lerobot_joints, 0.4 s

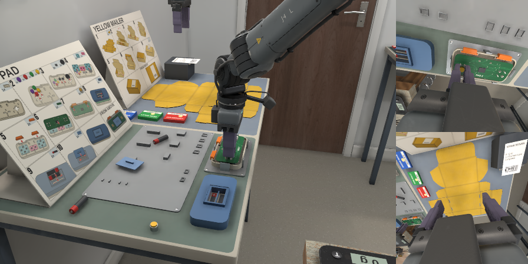R joints -9 -7 13 111 -25 -102 10, 370 -268 257, 0 0 -100, 0 -100 0, 94. L joints -33 30 -31 96 -8 -54 48, 106 225 45, 0 0 -100, 0 -100 0, 12. Torso joints 742. Base. Camera 9 964 470, 21 -87 -45, -97 -24 0
{"right_j1.pos": -8.5, "right_j2.pos": -7.5, "right_j3.pos": 13.4, "right_j4.pos": 111.2, "right_j5.pos": -25.2, "right_j6.pos": -102.3, "right_j7.pos": 10.3, "right_grip.pos": 100, "left_j1.pos": -32.7, "left_j2.pos": 29.6, "left_j3.pos": -31.2, "left_j4.pos": 96.3, "left_j5.pos": -7.6, "left_j6.pos": -53.6, "left_j7.pos": 47.7, "left_grip.pos": 12, "t1.pos": 742.4, "forward.pos": 0.0, "left.pos": 0.0, "turn_left.pos": 0.0}

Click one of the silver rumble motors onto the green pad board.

{"right_j1.pos": -8.5, "right_j2.pos": -7.5, "right_j3.pos": 13.4, "right_j4.pos": 111.2, "right_j5.pos": -25.2, "right_j6.pos": -102.3, "right_j7.pos": 10.3, "right_grip.pos": 100, "left_j1.pos": -32.5, "left_j2.pos": 29.6, "left_j3.pos": -31.5, "left_j4.pos": 96.0, "left_j5.pos": -7.3, "left_j6.pos": -53.6, "left_j7.pos": 47.5, "left_grip.pos": 28, "t1.pos": 743.0, "forward.pos": -0.1, "left.pos": 0.0, "turn_left.pos": 0.0}
